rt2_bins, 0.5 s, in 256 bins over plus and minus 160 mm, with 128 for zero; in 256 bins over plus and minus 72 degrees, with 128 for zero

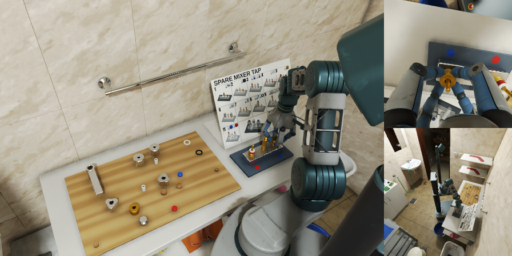R 147 -480 75, 0 0 -100, 93 37 0, 28, tips 0 -23 157, 23 0 157, 0 23 157, -24 0 158. Base. Camera 55 463 916, 34 -66 -67, -88 -47 2

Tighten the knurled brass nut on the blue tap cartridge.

0 127 128 128 128 128 81 234 128 129 128 127 128 127 128 127 127 129 128 127 128 128 128
